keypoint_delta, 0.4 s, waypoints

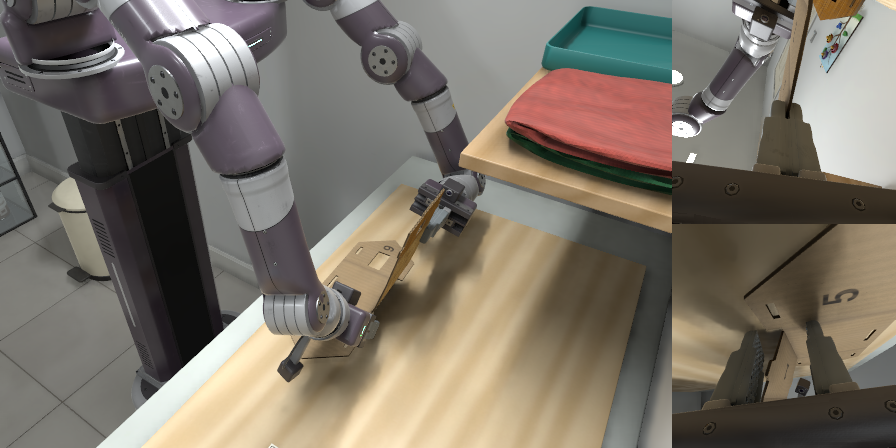R 35 617 542, 36 75 55, -84 0 54, 39. L 138 500 625, -47 -15 -87, 83 23 -50, 2. Base. Camera 646, 0 61 79, 100 0 0

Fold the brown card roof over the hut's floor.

R499504502503501497495502502 L481496511481491511488509506 B500500500
